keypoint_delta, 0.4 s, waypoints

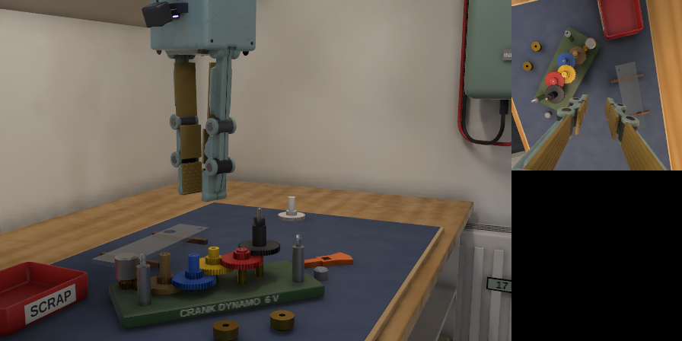R -71 128 728, -2 100 2, -68 -2 73, 39. Camera 259, 0 16 99, 100 0 0

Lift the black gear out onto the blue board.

R558478441485500500524502494
